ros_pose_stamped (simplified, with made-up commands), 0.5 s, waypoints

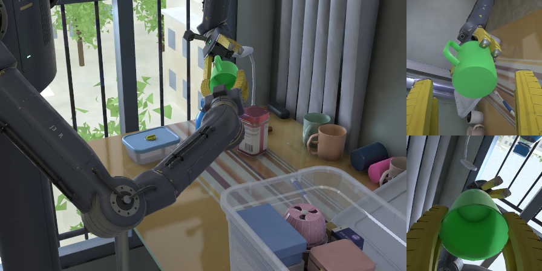R 502 231 274, -8 99 9, -95 -4 -30, 72. L 491 305 287, 23 -95 -19, -50 6 -87, 101. Camera 621 -1170 809, -11 89 -44, 99 13 1
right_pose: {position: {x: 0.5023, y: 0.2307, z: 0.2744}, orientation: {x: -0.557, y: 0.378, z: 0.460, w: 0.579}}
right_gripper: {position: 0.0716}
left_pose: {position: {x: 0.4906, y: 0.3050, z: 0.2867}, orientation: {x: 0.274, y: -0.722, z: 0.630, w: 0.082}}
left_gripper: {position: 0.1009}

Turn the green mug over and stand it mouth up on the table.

right_pose: {position: {x: 0.5073, y: 0.2180, z: 0.2463}, orientation: {x: -0.643, y: 0.426, z: 0.396, w: 0.498}}
right_gripper: {position: 0.0654}
left_pose: {position: {x: 0.4572, y: 0.3506, z: 0.3124}, orientation: {x: 0.273, y: -0.722, z: 0.631, w: 0.081}}
left_gripper: {position: 0.1006}
